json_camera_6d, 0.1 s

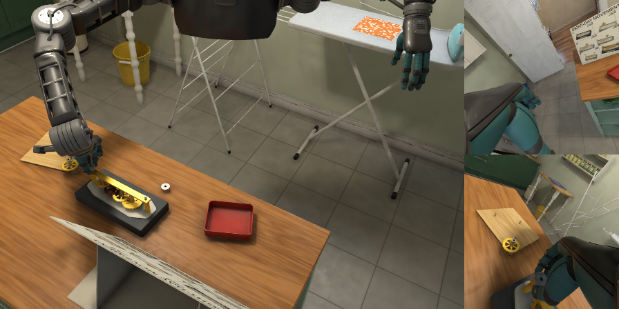R -401 35 1123, -3 74 67, -8 -67 73, 18, tips 16 31 124, 24 64 125, 6 63 125, -10 40 59. L 434 -211 1025, -3 73 68, 3 -68 73, 96, tips 15 12 123, 21 -106 124, 4 -106 125, -13 -107 122. Base. Camera 906, 3 -73 -68
{"right": {"position": [-0.401, 0.035, 1.123], "rotation": [-0.997, 0.033, -0.074, -0.077, -0.675, 0.734], "gripper": 0.018, "thumb": [0.016, 0.031, 0.124], "index": [0.024, 0.064, 0.125], "middle": [0.006, 0.063, 0.125], "ring": [-0.010, 0.040, 0.059]}, "left": {"position": [0.434, -0.211, 1.025], "rotation": [-0.999, -0.046, 0.002, 0.033, -0.680, 0.733], "gripper": 0.096, "thumb": [0.015, 0.012, 0.123], "index": [0.021, -0.106, 0.124], "middle": [0.004, -0.106, 0.125], "ring": [-0.013, -0.107, 0.122]}, "base": [0.000, 0.000, 0.000]}

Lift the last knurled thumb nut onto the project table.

{"right": {"position": [-0.401, 0.034, 1.123], "rotation": [-0.812, 0.376, -0.447, -0.583, -0.563, 0.586], "gripper": 0.003, "thumb": [0.017, 0.046, 0.119], "index": [0.023, 0.057, 0.123], "middle": [0.006, 0.056, 0.122], "ring": [-0.010, 0.041, 0.058]}, "left": {"position": [0.434, -0.211, 1.026], "rotation": [-0.999, -0.046, 0.002, 0.033, -0.679, 0.733], "gripper": 0.096, "thumb": [0.015, 0.012, 0.123], "index": [0.021, -0.106, 0.124], "middle": [0.004, -0.106, 0.125], "ring": [-0.013, -0.107, 0.122]}, "base": [0.000, 0.000, 0.000]}
